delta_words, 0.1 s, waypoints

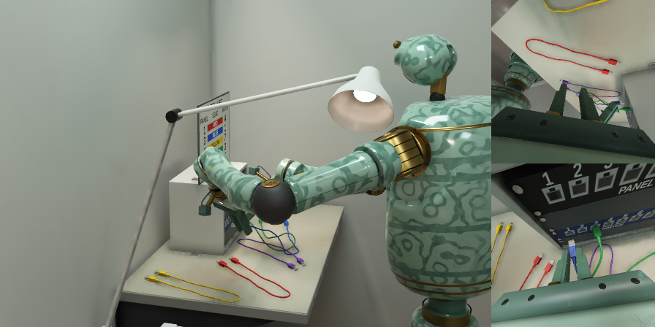R -4 619 1760, -64 75 17, 26 -1 97, 13. L -3 568 1564, 38 89 28, -60 1 80, 25. Base. Camera 1534, 0 24 97, 100 0 0

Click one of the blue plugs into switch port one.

R left 1 away 1 tipaway 0 close 13 L right 0 tipleft 1 B501500500
